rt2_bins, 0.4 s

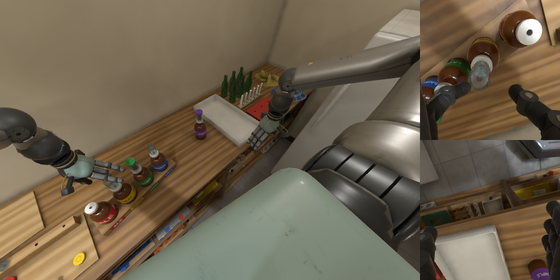R 360 -504 1097, 0 -1 -100, 0 100 -1, 126, tips 0 -75 145, 23 74 147, 0 74 147, -23 74 147. L 529 213 1129, 1 0 -100, 33 94 0, 45, tips 0 32 145, 23 -89 140, 0 -31 146, -23 -87 140. Base. Camera 119 -42 1661, 52 -32 -79, -52 -85 0

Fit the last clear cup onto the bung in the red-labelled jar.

0 128 128 128 128 128 128 0 128 128 128 128 128 128 128 128 128 128 128 128 123 197 133 128 128 128 157 128 128 128 128 122 123 128 128 128 128 121 123 128 128 128
